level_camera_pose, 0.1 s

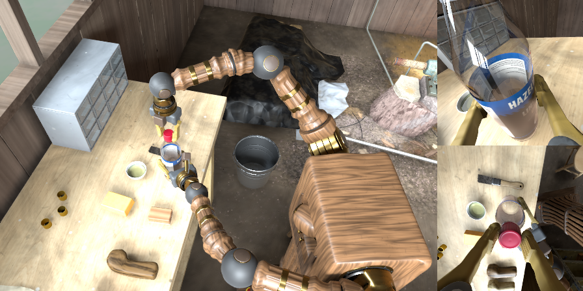R -140 896 739, -1 100 1, 91 1 -41, 33. L -141 1043 742, -45 30 84, 88 0 48, 69. Camera 2019, 2 79 61, 100 -2 0
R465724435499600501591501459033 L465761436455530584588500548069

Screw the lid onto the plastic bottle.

R465724435500600500575500434000 L465761435453531583587500549066
